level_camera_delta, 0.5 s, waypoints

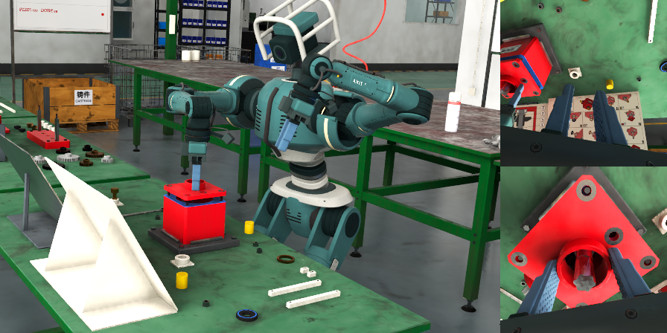R -122 485 1833, -1 100 0, 7 0 -100, 57. L 98 334 1677, -35 94 -4, 15 1 -99, 24. Base. Camera 654, 1 23 97, 100 -6 0

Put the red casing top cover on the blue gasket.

R500512501500499499490 L501499501500500500500 B500500500
